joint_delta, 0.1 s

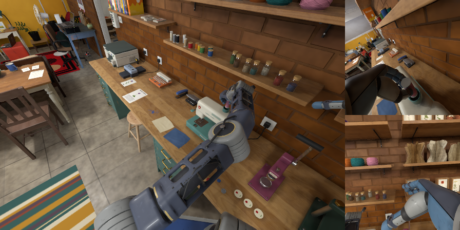R joints 24 -45 -16 133 17 18 28, 443 -314 716, 85 14 -51, 31 -91 27, 81, tips 13 -10 103, 18 89 104, 3 90 105, -11 90 102. L joints -53 73 -62 45 34 45 72, 884 -232 351, 26 -31 -92, -77 -64 0, 15, tips 13 -25 104, 17 -55 105, 3 -51 106, -10 -47 102. Torso joints 710. Camera 149 4 907, 72 9 -69, 12 -99 0

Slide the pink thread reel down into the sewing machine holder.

L499500501504500497499485t501483494i500512496m500506498r500500500
